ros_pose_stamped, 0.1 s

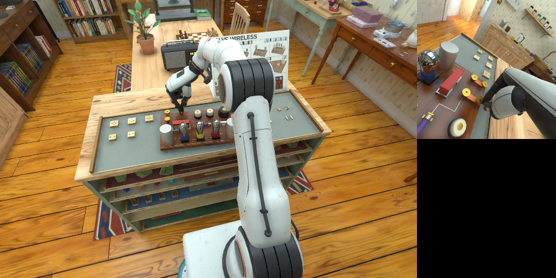R 725 106 59, 1 0 -100, 16 99 0, 0, tips 15 66 174, 23 76 179, 9 64 89, -14 61 80, -31 59 72. Base. Camera 17 139 673, 62 -14 -77, -23 -97 0
pose: {position: {x: 0.7254, y: 0.1057, z: 0.0594}, orientation: {x: 0.078, y: 0.997, z: -0.001, w: 0.005}}
gripper: {position: 0.0000}
thumb: {thumb_x: 0.0150, thumb_y: 0.0657, thumb_z: 0.1735}
index: {index_x: 0.0231, index_y: 0.0761, index_z: 0.1790}
middle: {middle_x: 0.0090, middle_y: 0.0637, middle_z: 0.0892}
ring: {ring_x: -0.0144, ring_y: 0.0609, ring_z: 0.0796}
little: {little_x: -0.0311, little_y: 0.0594, little_z: 0.0724}
base: {forward: 0.0000, left: 0.0000, turn_left: 0.000}

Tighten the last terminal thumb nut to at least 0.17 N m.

pose: {position: {x: 0.7282, y: 0.1046, z: 0.0585}, orientation: {x: 0.077, y: 0.997, z: -0.001, w: 0.002}}
thumb: {thumb_x: 0.0231, thumb_y: 0.0722, thumb_z: 0.1680}
index: {index_x: 0.0271, index_y: 0.0596, index_z: 0.1700}
middle: {middle_x: 0.0090, middle_y: 0.0617, middle_z: 0.0937}
ring: {ring_x: -0.0139, ring_y: 0.0584, ring_z: 0.0831}
little: {little_x: -0.0296, little_y: 0.0569, little_z: 0.0754}
